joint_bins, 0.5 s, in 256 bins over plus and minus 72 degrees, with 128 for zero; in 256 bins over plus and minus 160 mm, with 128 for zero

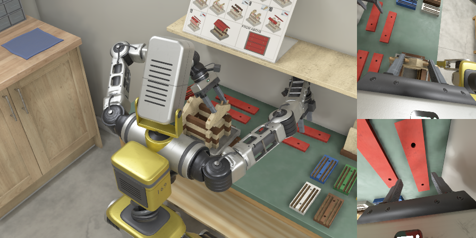R joints 99 17 -113 36 -83 89 -76, 622 -283 49, 2 -26 -97, 100 6 0, 75. L joints 114 38 -92 114 -56 56 -17, 360 -18 202, 0 -64 -77, -100 0 0, 61. Torso joints 329. Base. Camera -650 -665 1198, 57 48 -66, 62 -79 -4

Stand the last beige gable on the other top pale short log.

126 127 128 127 128 126 128 173 127 128 125 129 127 126 127 118 129 128 128 128
